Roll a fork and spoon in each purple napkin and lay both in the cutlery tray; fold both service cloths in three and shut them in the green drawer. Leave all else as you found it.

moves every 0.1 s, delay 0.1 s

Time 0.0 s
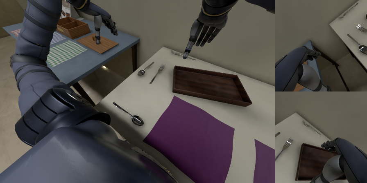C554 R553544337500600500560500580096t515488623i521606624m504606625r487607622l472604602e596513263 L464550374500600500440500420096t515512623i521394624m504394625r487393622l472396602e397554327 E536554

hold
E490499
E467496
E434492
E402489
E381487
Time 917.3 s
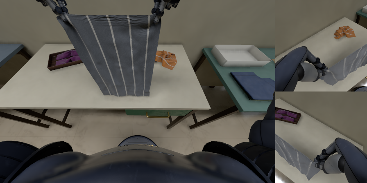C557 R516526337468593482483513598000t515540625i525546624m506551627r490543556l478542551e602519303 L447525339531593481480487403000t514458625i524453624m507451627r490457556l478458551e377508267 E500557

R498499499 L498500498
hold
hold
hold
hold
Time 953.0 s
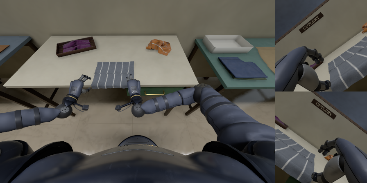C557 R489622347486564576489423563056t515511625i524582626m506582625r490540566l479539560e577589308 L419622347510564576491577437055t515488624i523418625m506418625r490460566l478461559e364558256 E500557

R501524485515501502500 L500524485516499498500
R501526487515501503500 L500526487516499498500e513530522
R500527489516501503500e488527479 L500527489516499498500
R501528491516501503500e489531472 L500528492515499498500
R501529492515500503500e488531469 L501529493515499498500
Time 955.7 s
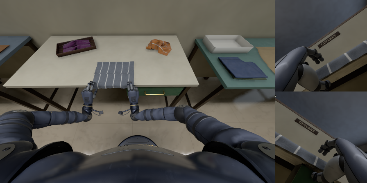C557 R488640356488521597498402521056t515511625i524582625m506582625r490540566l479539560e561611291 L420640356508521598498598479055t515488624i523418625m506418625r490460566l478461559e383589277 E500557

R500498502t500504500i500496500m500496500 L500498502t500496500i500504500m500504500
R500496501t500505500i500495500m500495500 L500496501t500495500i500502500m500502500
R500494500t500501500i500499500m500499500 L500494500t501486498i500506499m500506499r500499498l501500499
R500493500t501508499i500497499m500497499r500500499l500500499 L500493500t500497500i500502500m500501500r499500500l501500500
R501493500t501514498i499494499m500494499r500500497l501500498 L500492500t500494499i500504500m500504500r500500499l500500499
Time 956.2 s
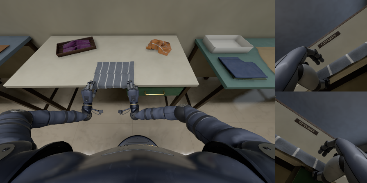C557 R487638357488521597498402521051t515513625i524579625m506579625r490540566l479539560e561611292 L420638357508521597498598479045t516482624i523422625m506422625r490459565l479461559e383588277 E500557

R501493500t501509499i500497500m500497500l501500497 L500491500t499502501i500500501m500500501r500500501l500500501
R501493501501500500500t500508499i500497500m500497500r500500497 L500492501i500503500m500503500
R500492500t500510499i500498500m500498500r500501498l500501498 L500493500t500495500i500501500m500501500
R500493499t500514499i500497500m500497500 L500495499t500483498i500505499m500505499r500500498l500500499
R500493498t500516498i500497500m500497499r500501499l500501499 L500495498t501472494i499509498m500509497r500500497l500500497
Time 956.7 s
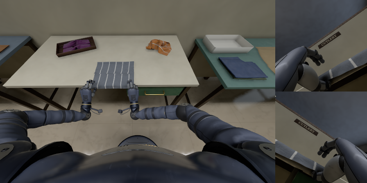C557 R488635357488521597497402521046t516512625i523573625m506573625r490540562l479539556e563610293 L420635356508521597498598479049t516489625i523425625m506425625r490460566l479461559e381585276 E500557

R501493497t500519497r500501499 L500494497t502464491i499512497m500512496r500500497l501500497
Rt500521497i500497499m500498499l500500499 Li499509498r500500497l501499497
Rt500523497m500498500r500500499l500500499 L501492497t502464491i500506499m500505499r500500497
R501495497t500525497i500498500m500498500r500500499 Lt501465492m500503500r500500497l500500498
Rt500526496i500498500m500498500r499500499 Lt499490499i501490503m500490504r500500502l500501504
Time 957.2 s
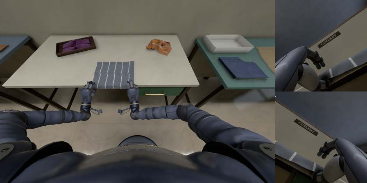C557 R488635356488521597497402521044t516510625i523569624m506570624r490541561l479540555e564610292 L420635355508522597498598478034t516488625i522439622m506438621r490460561l479460555e381585274 E500557

Rt501528495i499498499m500497499r499501499l500501499 Lt498488499
Rt501529495i499497499m500497499r500501498 L501494497501500500500t498484499i501491502r500500503
Rt501530495 Lt499483498i500493500m500494500r500500502
R500498495t500524497i500502501m500502501r500499501l501499501 L501501495t499481498i500494500m500495500r500500502
R500502493t499514499i501508502m500507502r500500502l500500502 L501503494t499480497r500500502
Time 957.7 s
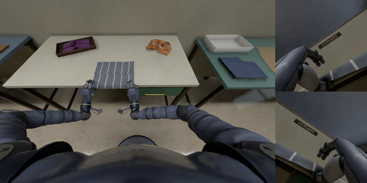C557 R488635356488521597498402521041t516510625i522565623m506566623r490542559l478541554e564610292 L420634356508521598499598479052t515493625i523426625m506426625r490460564l479461559e380585275 E500557

R500503493t499506499i501511502m500510502r500497504l500499505 L501502494501501500500t499480497
R501505496m500508501r500497504 L501505496t500495499
R501506499r500498503l501499503 Lt501507501
Rr500500502 Lt501510502
hold
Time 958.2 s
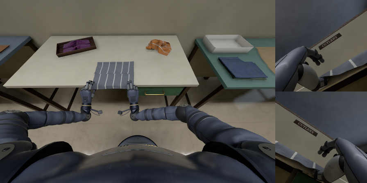C557 R487636355488520597498402520044t515517624i523577626m506577625r490539564l479539559e563611292 L420636355509519598499598481039t515478623i523423625m506423625r490460566l479461559e381586275 E500557

Rr500501501 L501500499t500504501
Rr500501501
Rr500501501
hold
hold
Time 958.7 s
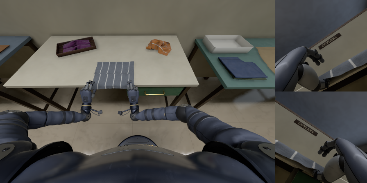C557 R488636355488521597498402520045t515517624i523577626m506577625r490540566l479539559e563611292 L421636355509520598499598480045t515484625i523423625m506423625r490460566l479461559e381586276 E500557

hold
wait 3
R500498500t500503500i500498500m500499500 L500498500t500496500i500501500m500501500
R500496501t501511499i500494499m500495499r500500499l500500499 L500497500t501488498i500505499m500505499r500500498l500500499
R500495501t500503500i500498500m500499500r499500500l500500501e501496505 L500497500499499500500t500496499i500502500m500502500r499500500l500500501
R500496500t501510499i500494499m500495499r500500498l500500499 L500497500t501490498i500505499m500505499r500500498l500500498
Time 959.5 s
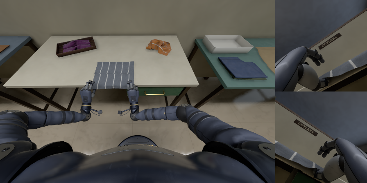C557 R488635355488521597498402520035t515523624i523573625m506574625r490540565l479539559e563611292 L421635355509520598499598480035t515477624i523426625m506426625r490460565l479461559e381586276 E500557

R500496500t500498500i500500501m500501500r500500501l500500501 L500497500t500502501i500499501m500499501r500500501l500500501
R500497500t500508498i500495499m500496499r500500499l500500499 L500497500500500501500t500493499i500504500m500504499r500500499l500500499e499496503
R500498500t499496501i500501500m500499501r500500501l500500501 Lt499504501i500501501m500501501r500500502l500500501
R500498500t500503500i500497499m500498500l501500500 L500498500t500496500i500503500m500503500r500499500l501500500
R500499500t500498501i500499500m500499501 L500499499t500503501i500502500r500500501l501500501
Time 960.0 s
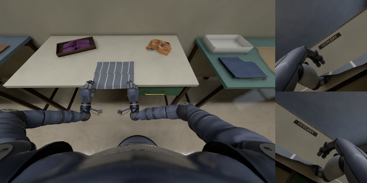C557 R487634355488521597498402520030t515526623i523570625m506571625r490540565l478539559e564609294 L421634355508521598498598479030t515474624i523429625m506429625r490460565l478461559e380584276 E500557

Rt500503500m500499500 L500500499t500496499i500503499m500502499
R500502499t501511498i499495500m500494499r500501498l500500498 L500502499t501488497i499507498m500506498r500500498l500500498
R500503499t500503501i500497501m500496501r500500501l500500501 L500503499t500497500i500504500m500504500r500500501l499500500
R500503499i500497501m500496501r500500501l500500501 Lm500502501r500500501l500500501
R500502499t499500501i501496500m500496500 L500502500t499502502i501501501m500502502
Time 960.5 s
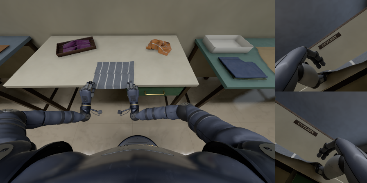C557 R487634355488521597498402520019t516532624i523566625m506567625r490540566l479539559e564610293 L420634354508521598498598479017t516467623i523435625m506434624r490460565l478461559e380584276 E500557

R501502499t500501500i500498500m500499500 L500503500i500503501m500503501
R501503500t501508498i500495499m500496499r500500498l500500499 L500503499t500497500i500504500m500505500
R500503500t500502500i500497500m500497500r499500500l500499500 L500502499t500497500i500505500m500505500
R499502499t500503500i500495500m500495500r500500501 L500502499t500495499i500503499m500503499r500500499l500500499
R500502499t499501501i500496500m500496500r500500501l500500501 L500503499t500498500i500503500m500503500r500500499
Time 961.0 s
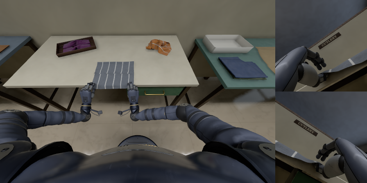C557 R488636355488521597498402520011t516535624i524560625m506562625r490540566l479539559e563610293 L420636354508521598498598480011t515466624i524440625m506440625r490460566l479461560e381585276 E500557

R501503499t500503500i500495500m500495500 L501503499t500497500i500505500m500505500r499500500
Rt500504500i500495500m500495500 L501502500r500500501
R500502499t500504500i500495500m500496500 L500502500t500497500i500505500m500505500l500500501
Rt500504500i500495500m500495500 Lt500497500i500505500m500505500
Rt500504500i500495499m500495500 Lt500497500i500505500m500505500
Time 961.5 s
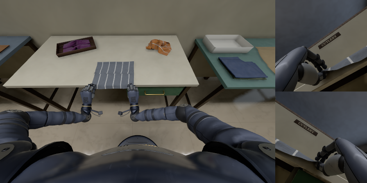C557 R488637354488521597498402520000t515539624i524553626m506555625r490540566l478539560e563611292 L420637354508521598498598479001t515462624i524446626m506446625r490460566l478461560e381586276 E500557

Rt500505500i500494499m500495500 Lt500497500i500506499m500505500
Rt500506500m500494500 Lt500496500i500506498m500505499
Rt500507499i499497499m500496499 Lt500495500i500504499m500505499
Rt501516494i497493497m499492495r500500498l501500498 Lt500494498i499502499m499504498r500500499
Rt503527488i495488495m499487492r500500497l501500497 Lt501482493i496508497m498510494r500500497l501500498
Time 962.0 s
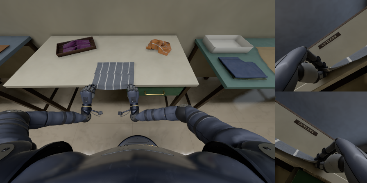C557 R488637354488520597498402520000t515539626i525550626m506551627r490540566l478539560e563611292 L420637354508521598498598480000t515462626i525450626m507449627r490460567l478461560e381586276 E500557

Rt504533484i494484493m498484490r500500497 Lt503471487i495513494m498516491
Ri495484493r500500497l501500497 Lt504468486i495514494m498517491r500500497l501500497
Rm501487493r500500497 Lr500500497
Ri493486494r500500497l501500498 Li498515493r500500497l501500497
Rr500500497l500500498 Li495513494r500500497
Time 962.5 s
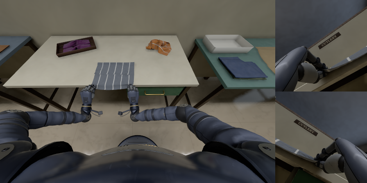C557 R488637354488521597498402520000t516542625i526550626m506547624r490540561l479539556e563611292 L420637354508521598498598480000t515461625i525453625m507452626r490460562l479461557e381586276 E500557

Rm499489493l500500498 Lr500500497l500500498
Rr500501497l500500498 Lt504469486m497515491r500500497l500500498
Rl500501498 Ll500500498
R500500501t502530486 L500500500499500500500r500499498l500499498
R500495503495500499500r499501499l500501499 L500496503495500500500
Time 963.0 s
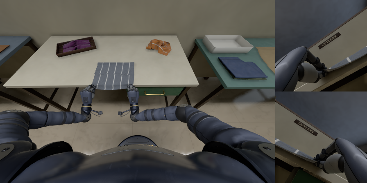C557 R488637354488520597498402520000t517542625i527549625m506547625r490540558l479540552e563611292 L420637354508521598498598479000t514460625i522452625m507452626r491460558l479461553e381586276 E500557

R500489505489499498500l500501499 L499490506489501501500l500499499
R501486507486499498500r500501499 L499486507486501502500r499499499l500499499
R501486507485499498500r500502499l500501499 L500485506485501501500
R500486507485499498500e515487510 L500485508486501501500r499499499l500499499
R500486507486498498500 L499486507486502501500r500498499
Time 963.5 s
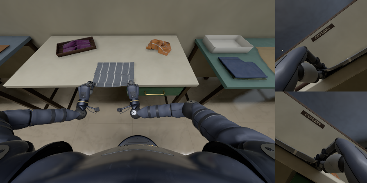C557 R488632357488542590494409542000t517542625i527549625m507548625r490542556l478541551e570607295 L420632357508542590496591458000t514460625i522451625m507452626r490459556l478459551e374576273 E500557

R500487506486498497500 L499486506485502501500
R501487506486499498500 L500486506485501502500
R500490504491499499500 L500491504491501501500
L500496501497501500500
R500500501499500500500
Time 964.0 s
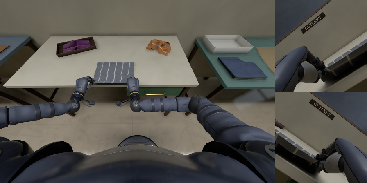C557 R488627359487561578490421560000t517543625i527549625m507548625r490543556l478542551e576601300 L420627359509561578493579439000t514459625i522451625m507452627r490457556l478458551e368565267 E500557

hold
hold
hold
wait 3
R500490504493501499500 L500491506493499501500
R500481509486501497500e502485513 L499481512486499502500
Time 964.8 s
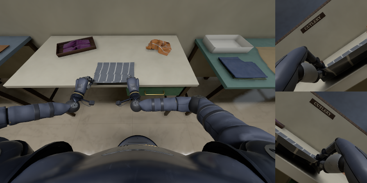C557 R488627359487562578490421561000t517543625i527549625m507548625r490543556l478542551e576601299 L420627359509561578493579439000t514459625i522451625m507452627r490457556l478458551e368564267 E500557

R500479511484500497500e502480516 L500478514483500502500
R500481512484500497500 L500480514483500502500
R499483513484500497500 L500482514484500502500
R499485514484500498500 L500484515484501501500e502482511
R499486515484500498500 L500487516484500501500
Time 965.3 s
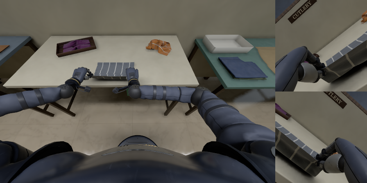C557 R488617365492582557487442581000t517543625i527549625m507548625r490543556l478542551e576592307 L420617366506582557491558419000t514459625i522451625m507452627r490457556l478458551e366555265 E500557

R500488515485500498500t501530486 L500488517485500502500
R500490516487500498500 L500490517486500502500
R499491517488500498500 L500491518487500501500t504471486
R499492518488500498500e490482511 L499492519488500501500
R499493520488500498500e489482510 L499493520488500502500
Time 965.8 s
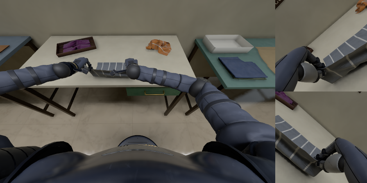C557 R487612373495594533485467593000t517543625i528550625m507548625r490543556l478542551e572583313 L420611375504594533489533406000t514459625i522451625m507451627r490457556l478458551e370545276 E500557

R499495521488500498500e487484509 L500495521488500502500e515485527
R500497520489500498500 L500496520489500501500e515492523
R500497512494500499500m498487492 L501498511493500500500e510496515
R500498504 L501498503e504499506
L500500499e500501500
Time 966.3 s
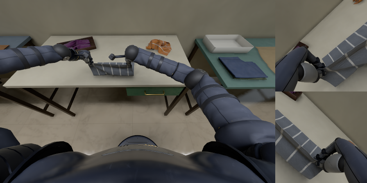C557 R487609382498599514484486598000t517543625i528550625m506548625r490543556l478542551e565575317 L420609384502599514488514402000t514458624i522450625m507451627r490457556l478458551e377537287 E500557

hold
hold
hold
hold
R500500499
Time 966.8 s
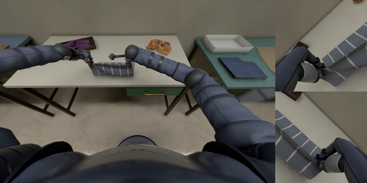C557 R487609382498599514484486598000t517543625i528550625m506548625r490543556l478542551e565575317 L420608384502599514488514402000t514458624i522450625m507451627r490457556l478458551e377537288 E500557

L500500498
R500500498 L500500498 B501500500
R500500496 L500500497 B503500500
R501500496 L500500495 B505500500
R501500495 L500500494 B506500500
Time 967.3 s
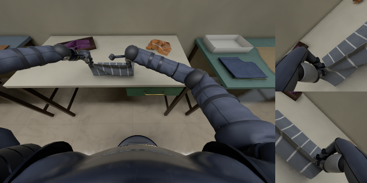C557 R487609381498599514484486598000t517543625i528550625m506548625r490543556l478542551e566575317 L420608383502599514488515402000t514458624i522450625m507451627r490457556l478458551e377538287 E500557

R500500493 L500500493 B507500500
R500500491 L500499492 B508500500
R500500490 L500499490 B510500500
R500500489 L500500489 B511500500
R500501489 L500501489 B512500500
